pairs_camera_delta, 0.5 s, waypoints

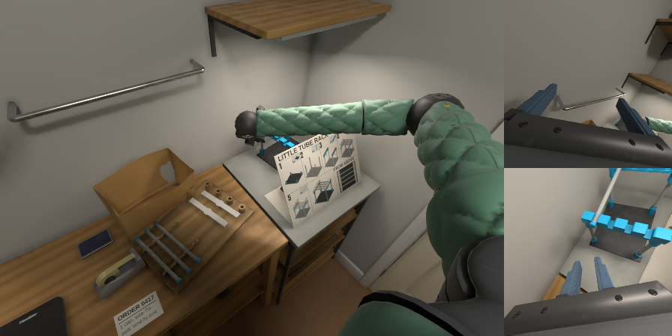R 8 -121 971, 10 10 99, 97 20 -12, 25. L -515 -131 313, 3 -66 75, 100 -2 -6, 110. Base. Head -22 45. Camera 811, 0 -71 -71

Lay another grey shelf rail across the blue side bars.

R: position x=-110 y=+146 z=-86 rotation rx=-0.5 ry=-18.7 rz=-20.6 | L: position x=+0 y=+0 z=+0 rotation rx=+0.0 ry=-0.1 rz=+0.0 | base forward=+0 left=+0 turn_left=+0.0 | head pan=+0.1 tilt=+0.0
